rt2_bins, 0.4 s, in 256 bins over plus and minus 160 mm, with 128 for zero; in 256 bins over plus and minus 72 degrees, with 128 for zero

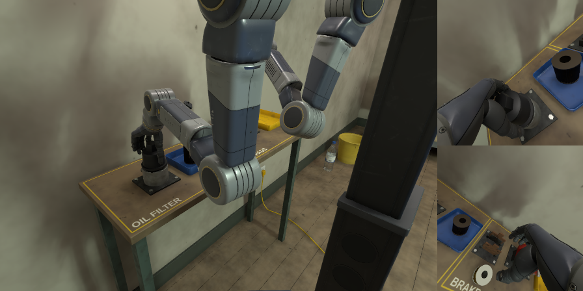R 450 -201 219, 0 0 -100, 100 2 0, 77, tips 15 1 125, 21 93 126, 4 93 126, -13 92 122, -28 94 108. L 497 136 107, 0 1 -100, -100 9 0, 80, tips 15 1 125, 21 -94 125, 4 -94 125, -13 -95 122, -28 -96 107. Base. Camera -158 505 496, 62 -65 -44, -72 -69 0

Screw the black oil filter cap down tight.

0 128 128 128 128 128 128 50 128 128 128 128 128 128 128 128 128 128 128 128 128 128 128 130 128 128 128 128 202 42 128 128 128 128 128 128 128 128 128 128 128 128 128 128 128 128 128 128
